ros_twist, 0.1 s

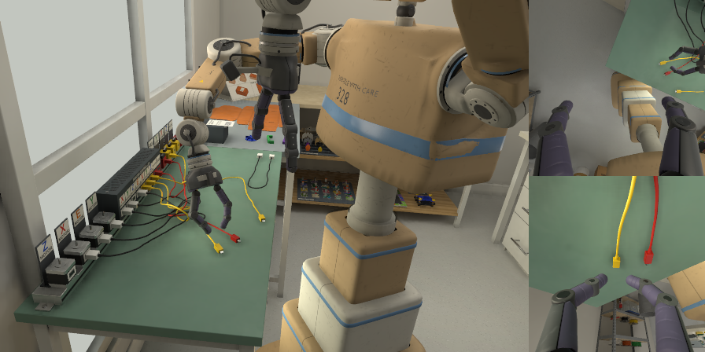R 408 -86 65, -13 42 -90, -96 -27 1, 26, tips 0 -22 146, 0 21 146. L 377 163 362, 0 0 -100, 0 -100 0, 126, tips 0 75 146, 0 -74 147. Base. Camera 622 712 583, -36 -84 -42, -93 37 5

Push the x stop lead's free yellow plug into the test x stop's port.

right_twist: {linear: {x: 0.007, y: 0.018, z: -0.002}, angular: {x: 0.00, y: 0.00, z: 0.00}}
right_gripper: {position: 0.026}
right_thumb: {thumb_x: 0.000, thumb_y: 0.000, thumb_z: 0.000}
right_index: {index_x: 0.000, index_y: 0.000, index_z: 0.000}
left_twist: {linear: {x: 0.000, y: 0.000, z: 0.000}, angular: {x: 0.00, y: 0.00, z: 0.00}}
left_gripper: {position: 0.126}
left_thumb: {thumb_x: 0.000, thumb_y: 0.000, thumb_z: 0.000}
left_index: {index_x: 0.000, index_y: 0.000, index_z: 0.000}
cmd_vel: {linear: {x: 0.000, y: 0.000}, angular: {z: 0.00}}
